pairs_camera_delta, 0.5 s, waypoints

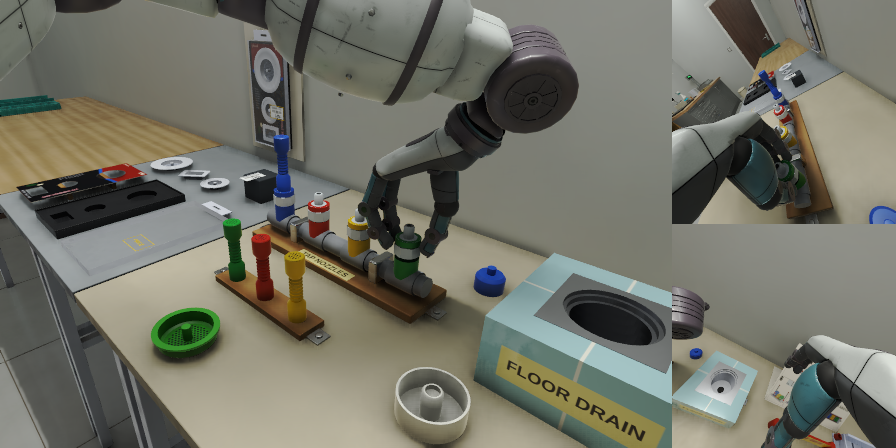R 311 -76 215, 0 90 43, 77 -27 57, 119, tips 21 -14 152, 30 130 154, 6 130 155. L 100 18 604, -1 90 44, 83 25 -49, 34, tips 21 -30 154, 34 -83 155, 9 -85 155. Base. Camera 379, 0 -90 -43

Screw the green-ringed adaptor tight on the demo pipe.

R: position x=-1 y=-1 z=+0 rotation rx=+0.1 ry=+0.0 rz=+0.0 | L: position x=-1 y=+0 z=+1 rotation rx=-0.6 ry=+30.9 rz=+15.0 grip=-20 thumb thumb_x=+2 thumb_y=-27 thumb_z=-7 index index_x=-2 index_y=+15 index_z=-3 middle middle_x=-1 middle_y=+13 middle_z=-4 | base forward=+0 left=+0 turn_left=+0.0
